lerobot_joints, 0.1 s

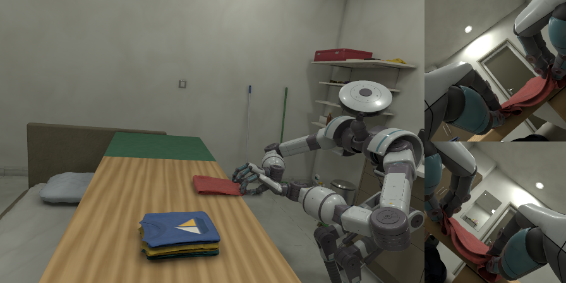R joints 84 49 -75 125 -35 -63 82, 767 -81 17, 83 5 -55, 53 21 82, 0, tips 21 48 154, 31 65 155, 4 59 154. L joints 94 48 -86 125 -33 -67 87, 765 61 16, 82 -6 -56, -54 21 -82, 0, tips 27 -55 153, 30 -76 153, 11 -65 157. Torso joints 275. Base. Camera 1239 1314 551, -22 -95 -22, -97 19 11
{"right_j1.pos": 84.3, "right_j2.pos": 48.7, "right_j3.pos": -74.7, "right_j4.pos": 124.8, "right_j5.pos": -34.9, "right_j6.pos": -62.6, "right_j7.pos": 82.3, "right_grip.pos": 0, "right_thumb_x.pos": 21.4, "right_thumb_y.pos": 48.0, "right_thumb_z.pos": 154.0, "right_index_x.pos": 31.2, "right_index_y.pos": 64.7, "right_index_z.pos": 155.4, "right_middle_x.pos": 3.6, "right_middle_y.pos": 59.4, "right_middle_z.pos": 153.8, "left_j1.pos": 94.0, "left_j2.pos": 47.7, "left_j3.pos": -85.8, "left_j4.pos": 124.6, "left_j5.pos": -33.4, "left_j6.pos": -67.3, "left_j7.pos": 87.2, "left_grip.pos": 0, "left_thumb_x.pos": 27.1, "left_thumb_y.pos": -55.0, "left_thumb_z.pos": 152.9, "left_index_x.pos": 30.1, "left_index_y.pos": -76.0, "left_index_z.pos": 153.3, "left_middle_x.pos": 11.2, "left_middle_y.pos": -65.3, "left_middle_z.pos": 156.9, "t1.pos": 274.8, "forward.pos": 0.0, "left.pos": 0.0, "turn_left.pos": 0.0}

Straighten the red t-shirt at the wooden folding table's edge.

{"right_j1.pos": 85.1, "right_j2.pos": 48.8, "right_j3.pos": -74.4, "right_j4.pos": 125.3, "right_j5.pos": -32.5, "right_j6.pos": -62.8, "right_j7.pos": 81.2, "right_grip.pos": 0, "right_thumb_x.pos": 26.3, "right_thumb_y.pos": 85.7, "right_thumb_z.pos": 136.6, "right_index_x.pos": 28.1, "right_index_y.pos": 40.3, "right_index_z.pos": 143.7, "right_middle_x.pos": 6.8, "right_middle_y.pos": 49.0, "right_middle_z.pos": 147.8, "left_j1.pos": 94.5, "left_j2.pos": 47.8, "left_j3.pos": -85.4, "left_j4.pos": 125.0, "left_j5.pos": -31.9, "left_j6.pos": -67.3, "left_j7.pos": 86.4, "left_grip.pos": 0, "left_thumb_x.pos": 26.1, "left_thumb_y.pos": -87.2, "left_thumb_z.pos": 136.6, "left_index_x.pos": 29.3, "left_index_y.pos": -59.1, "left_index_z.pos": 147.1, "left_middle_x.pos": 7.2, "left_middle_y.pos": -48.9, "left_middle_z.pos": 147.7, "t1.pos": 274.8, "forward.pos": 0.1, "left.pos": 0.0, "turn_left.pos": 0.0}
